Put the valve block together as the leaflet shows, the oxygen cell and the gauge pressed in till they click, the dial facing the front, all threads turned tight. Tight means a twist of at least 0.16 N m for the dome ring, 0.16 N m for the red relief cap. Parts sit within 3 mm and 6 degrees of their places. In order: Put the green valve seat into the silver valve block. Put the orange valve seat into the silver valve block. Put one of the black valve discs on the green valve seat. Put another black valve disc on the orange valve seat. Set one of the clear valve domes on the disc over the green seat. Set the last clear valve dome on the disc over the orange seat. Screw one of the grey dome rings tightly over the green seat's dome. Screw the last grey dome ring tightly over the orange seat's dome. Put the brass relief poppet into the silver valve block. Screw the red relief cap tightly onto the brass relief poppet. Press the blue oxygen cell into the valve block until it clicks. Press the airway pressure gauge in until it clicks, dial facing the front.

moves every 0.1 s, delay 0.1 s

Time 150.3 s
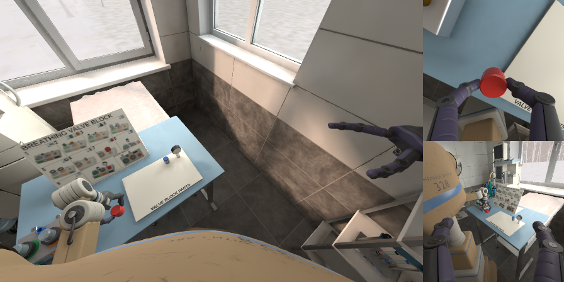C551 R580565300402519505507512599126t500426646i500574647e642550238 L395658284496600503519498598035t500526646i500474646e424609224

L447484487500452500500e474499512
L451490485501451499500
L454494484501450498500
L459497483501453497500
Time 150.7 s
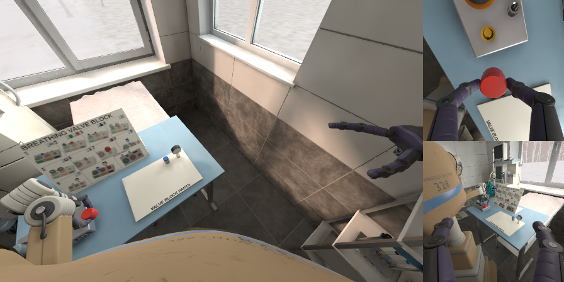C551 R580565300402519505508512599126t500426646i500574647e642550238 L374652279496600501450497587035t500526646i500474646e415608229

L465499485500458497500
L474503488499469498500
L483506492499480499500
L492504496499490500500
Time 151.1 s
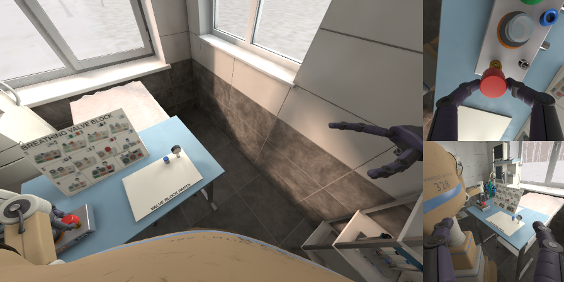C551 R580565300402519505508512599126t500426646i500574647e642550238 L361653273500600500412500548035t500526646i500474646e409607233

L497501498
hold
hold
hold
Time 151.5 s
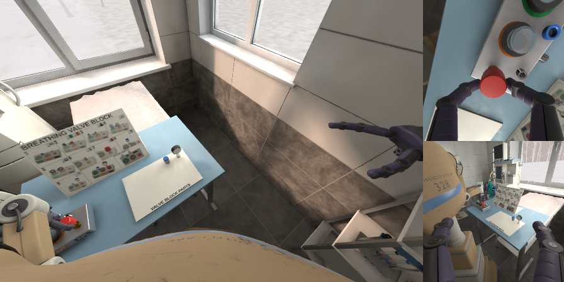C551 R580565300402519505507512599126t500426646i500574647e642550238 L360654273500600499410500543035t500526646i500474646e409607234

hold
L500500499
L500502499
L500504500
L500504500
L499504499
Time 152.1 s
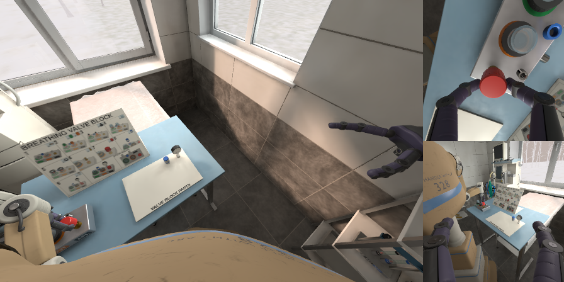C551 R580565300402519505508512599126t500426646i500574647e642550238 L360655273500600500410500543035t500526646i500474646e409607234

L499505498
L499505499
L500504500
L500504499
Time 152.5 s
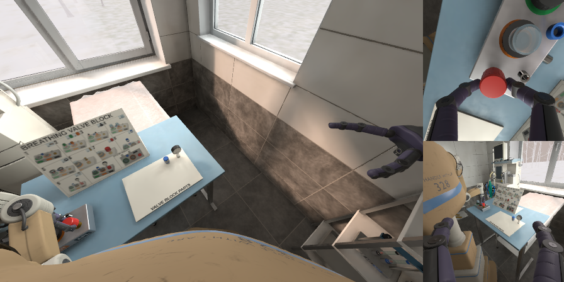C551 R580565300402519505508512599126t500426646i500574647e642550238 L360658273500600500410500543035t500526646i500474646e411608236

L499504499
L499504499
L499504499
L500504499
